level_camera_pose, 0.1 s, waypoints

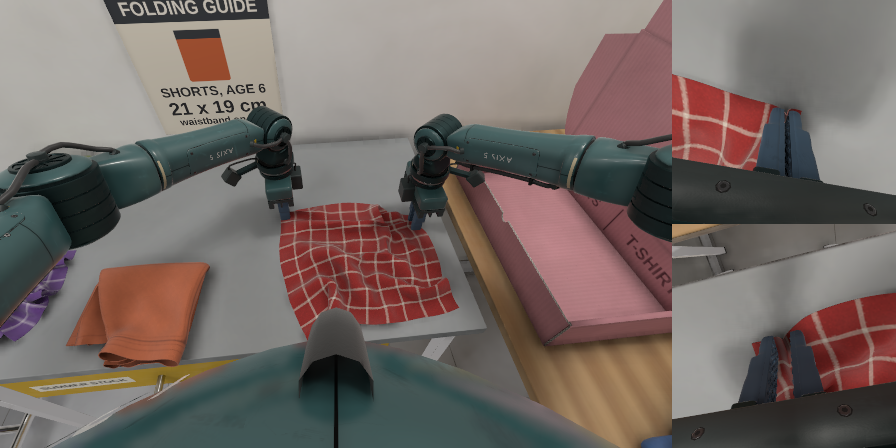R 168 519 448, 1 100 1, 11 1 -99, 13. L -111 519 471, 1 100 0, -17 0 99, 2. Base. Head 0 50. Camera 1313, 0 76 65, 100 0 0
R542630362501600501511501401013 L472630368501600500483500599002 B500500500 E500500

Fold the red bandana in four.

R541630366501600500510500401040 L472631368501600500482500598004 E501500
